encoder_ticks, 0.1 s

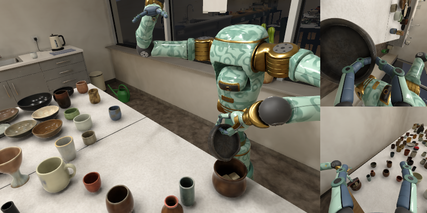R joints 91 51 -32 120 85 -71 120, 367 -99 504, 69 68 -24, 69 -72 -5, 83, tips 0 -50 96, 0 49 97. L joints 71 76 -73 118 -52 55 -60, 336 143 203, 7 -80 -59, 3 -59 81, 1, tips 0 5 95, 0 -7 93. Torso joints 513. Camera 769 441 561, -53 -70 -48, -77 64 -9
3078,2632,1687,3410,3021,1236,3415,83,0,-50,96,0,49,97,2859,2914,1222,3389,1459,2671,1368,1,0,5,95,0,-7,93,513

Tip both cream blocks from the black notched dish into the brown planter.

3081,2630,1687,3406,3022,1234,3414,83,0,-49,96,0,49,97,2947,2906,1189,3458,1313,2689,1549,0,0,-22,70,0,29,43,512
